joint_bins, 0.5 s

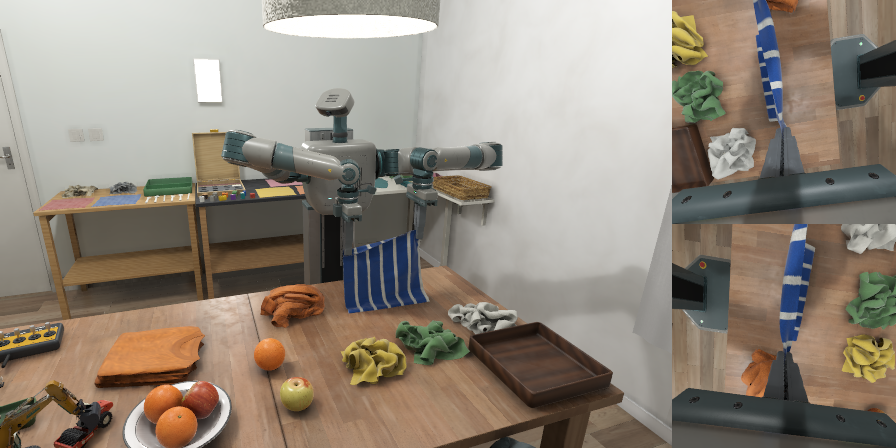R joints 113 32 -109 110 106 -77 -17, 554 -133 207, 0 0 -100, 100 1 0, 2. L joints 102 33 -90 110 102 -93 -13, 546 128 233, -1 0 -100, -100 0 1, 2. Torso joints 631. Base. Camera 1730 -536 712, -91 28 -32, 30 96 0

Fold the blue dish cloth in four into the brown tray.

131 118 135 85 141 110 97 1 136 115 134 80 133 113 96 0 127 128 128 128
